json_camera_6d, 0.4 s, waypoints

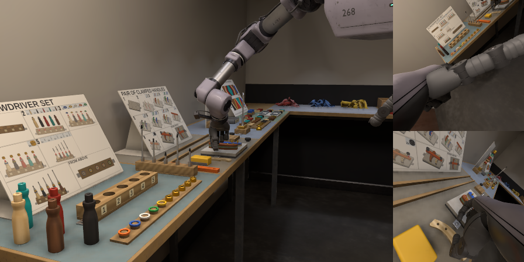R 71 73 1322, 1 99 17, 4 -17 98, 18, tips 15 24 109, 23 69 110, 5 44 74, -11 40 66, -27 37 59. L 317 3 393, 16 98 9, 86 -9 -51, 76, tips 122 -1 32, 30 -143 97, 5 -40 64, -11 -38 59, -27 -36 55. Base. Camera 1196, 0 -98 -18
{"right": {"position": [0.071, 0.073, 1.322], "rotation": [-0.999, 0.000, 0.043, 0.042, -0.169, 0.985], "gripper": 0.018, "thumb": [0.015, 0.024, 0.109], "index": [0.023, 0.069, 0.110], "middle": [0.005, 0.044, 0.074], "ring": [-0.011, 0.040, 0.066], "little": [-0.027, 0.037, 0.059]}, "left": {"position": [0.317, 0.003, 0.393], "rotation": [0.490, -0.159, 0.857, 0.857, -0.088, -0.507], "gripper": 0.076, "thumb": [0.122, -0.001, 0.032], "index": [0.030, -0.143, 0.097], "middle": [0.005, -0.040, 0.064], "ring": [-0.011, -0.038, 0.059], "little": [-0.027, -0.036, 0.055]}, "base": [0.000, 0.000, 0.000]}

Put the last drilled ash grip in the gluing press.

{"right": {"position": [0.072, 0.113, 1.328], "rotation": [-0.999, -0.008, 0.045, 0.046, -0.172, 0.984], "gripper": 0.018, "thumb": [0.015, 0.024, 0.109], "index": [0.023, 0.069, 0.110], "middle": [0.005, 0.044, 0.073], "ring": [-0.011, 0.040, 0.066], "little": [-0.027, 0.037, 0.059]}, "left": {"position": [0.316, 0.003, 0.393], "rotation": [0.490, -0.159, 0.857, 0.857, -0.088, -0.507], "gripper": 0.076, "thumb": [0.122, -0.001, 0.032], "index": [0.031, -0.143, 0.097], "middle": [0.005, -0.040, 0.064], "ring": [-0.011, -0.037, 0.059], "little": [-0.027, -0.035, 0.055]}, "base": [0.000, 0.000, 0.000]}
